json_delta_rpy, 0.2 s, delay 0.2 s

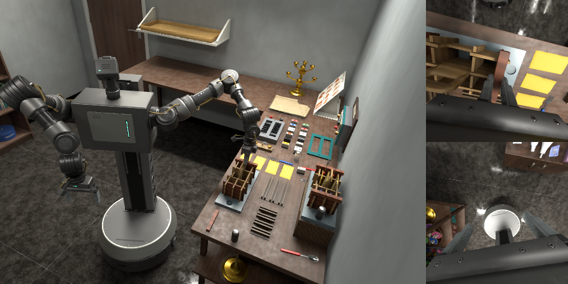R 455 -36 161, 0 0 -100, 0 -100 0, 110. L 73 684 121, 3 -1 -100, -93 38 -3, 17. Base. Camera 1221 489 1063, -81 0 -58, -4 100 6

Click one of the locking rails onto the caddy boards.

{"left": {"position": {"x": 0.3, "y": -0.2, "z": -2.4}, "rotation": {"roll": -0.3, "pitch": 0.5, "yaw": 0.0}, "grip": 0.00}}
